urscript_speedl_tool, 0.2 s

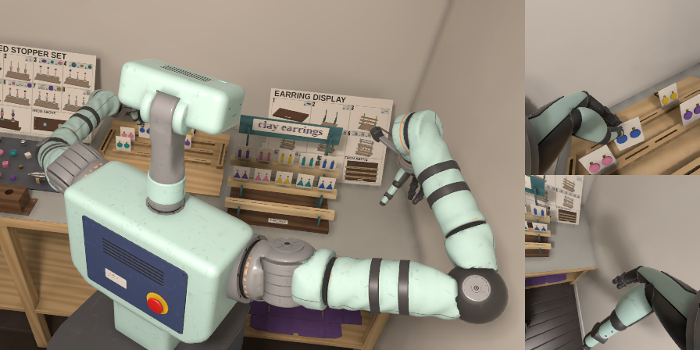R 367 666 732, -23 96 -13, 83 26 50, 81, tips 13 -10 103, 18 89 104, 3 90 105. L -303 987 1362, 43 90 8, -1 10 -100, 0, tips 12 -33 105, 18 -42 106, 3 -44 105. Base. Camera 1089, 7 65 76, 99 -11 0

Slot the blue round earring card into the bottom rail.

speedl(in_tool([0.000, 0.000, 0.000, 0.00, 0.00, 0.00]), a=5) # right
rq_move(0) # right
set_thumb([0.000, 0.000, 0.000]) # right
set_index([0.000, 0.000, 0.000]) # right
set_middle([0.000, 0.000, 0.000]) # right
speedl(in_tool([0.023, -0.003, -0.047, 0.00, 0.00, 0.00]), a=5) # left
rq_move(255) # left
set_thumb([0.000, 0.000, 0.000]) # left
set_index([0.000, 0.000, 0.000]) # left
set_middle([0.000, 0.000, 0.000]) # left
set_base([0.000, 0.000, 0.00])
